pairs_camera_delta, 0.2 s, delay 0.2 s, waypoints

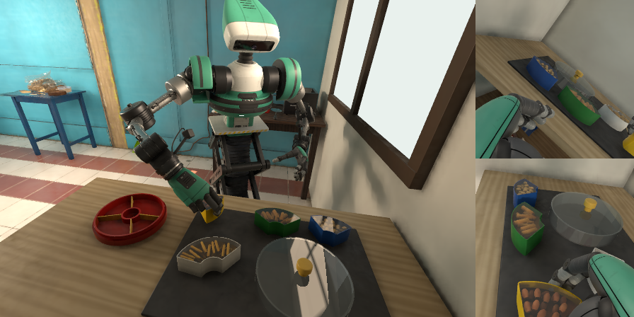R -84 132 624, 21 69 69, 77 31 -55, 54, tips 15 11 124, 24 80 125, 6 80 125, -9 41 58, -21 41 53. L 184 31 842, -83 44 -35, -53 -39 76, 96, tips 15 12 123, 21 -106 124, 4 -106 125, -13 -107 122, -28 -104 102. Base. Camera 467, 3 -90 -44

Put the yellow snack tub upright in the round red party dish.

R: position x=+0 y=-3 z=-2 rotation rx=+0.0 ry=+0.5 rz=+0.2 grip=-15 thumb thumb_x=+2 thumb_y=+27 thumb_z=-5 index index_x=-1 index_y=-15 index_z=-2 middle middle_x=+0 middle_y=-14 middle_z=-3 ring ring_x=-1 ring_y=+1 ring_z=-1 little little_x=+0 little_y=+1 little_z=-2 | L: position x=+0 y=+0 z=+0 | base forward=+0 left=+0 turn_left=+0.0
